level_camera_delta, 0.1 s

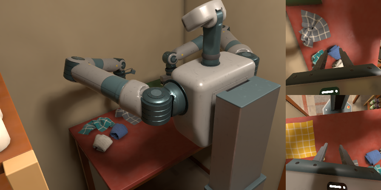R 127 789 1263, 6 98 -17, -95 0 -33, 50. L -171 801 1274, 3 100 -5, 55 -5 -83, 50. Base. Camera 980, -4 50 86, 100 7 0

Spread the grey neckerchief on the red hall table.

R500500500 L524487516503522502500 B500500500
